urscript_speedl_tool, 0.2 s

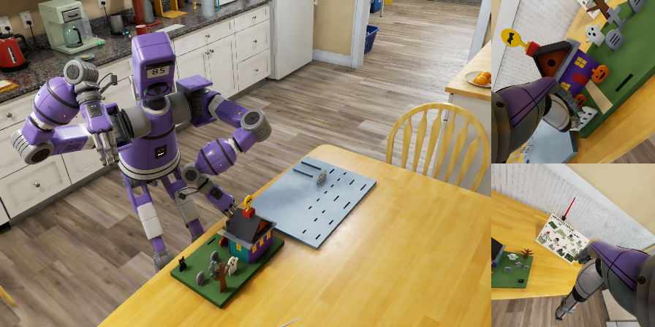R -415 615 1025, 0 100 0, 43 0 -90, 96, tips 15 -12 123, 21 106 124, 4 106 125, -13 107 122. L -113 1044 1219, 30 92 24, -74 7 67, 7, tips 14 -35 124, 24 -57 125, 6 -56 125, -10 -43 56. Base. Camera 1111, -3 55 83, 100 5 0

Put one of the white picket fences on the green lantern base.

speedl(in_tool([0.000, 0.000, 0.000, 0.00, 0.00, 0.00]), a=5) # right
rq_move(0) # right
set_thumb([0.000, 0.000, 0.000]) # right
set_index([0.000, 0.000, 0.000]) # right
set_middle([0.000, 0.000, 0.000]) # right
set_ring([0.000, 0.000, 0.000]) # right
speedl(in_tool([-0.107, -0.015, -0.082, -0.12, 0.05, -0.02]), a=5) # left
rq_move(198) # left
set_thumb([0.000, 0.023, 0.000]) # left
set_index([0.000, -0.035, 0.000]) # left
set_middle([0.000, -0.035, 0.000]) # left
set_ring([0.000, 0.008, 0.022]) # left
set_base([0.000, 0.000, 0.00])
